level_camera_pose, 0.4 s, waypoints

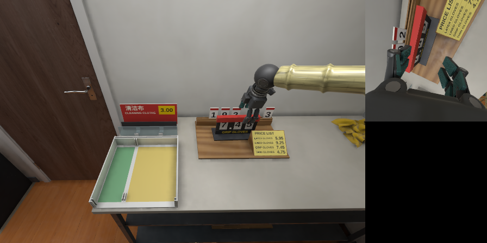R 302 505 646, 0 95 30, 3 30 -95, 75. Base. Camera 734, 0 65 76, 100 0 0
R575626411500595530503530405075 B500500500

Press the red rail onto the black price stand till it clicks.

R576622402500591542503542409078
